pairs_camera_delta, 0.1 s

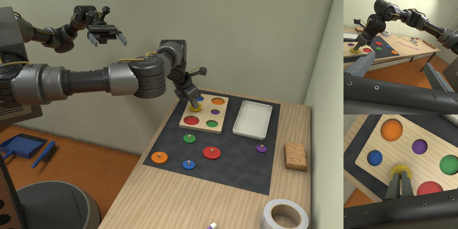R 92 -41 1332, 37 60 71, 50 51 -70, 7. L -244 -286 1333, 45 60 -66, -87 13 -47, 110. Camera 778, 1 -81 -58

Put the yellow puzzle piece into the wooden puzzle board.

R: position x=-1 y=+3 z=+2 rotation rx=-0.3 ry=-0.2 rz=+0.2 grip=-7 | L: position x=+0 y=+0 z=+0
